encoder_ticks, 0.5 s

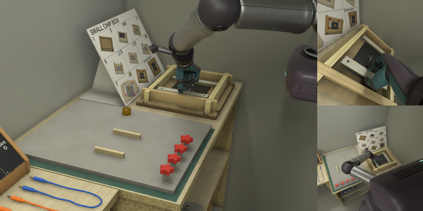R joints -39 85 -61 99 53 34 58, 508 -154 54, -1 0 -100, -1 -100 0, 13, tips 15 26 124, 15 64 125, 7 45 63, -10 42 56, -22 42 51. Torso joints 844. Base. Camera 134 1230 630, 29 -87 -41, -94 -34 4
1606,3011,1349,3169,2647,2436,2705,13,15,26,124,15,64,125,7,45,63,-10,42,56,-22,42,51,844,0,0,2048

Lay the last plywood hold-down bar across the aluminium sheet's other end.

1611,3025,1360,3160,2652,2428,2712,0,16,39,120,17,52,122,7,45,63,-10,42,57,-21,41,52,844,0,0,2048
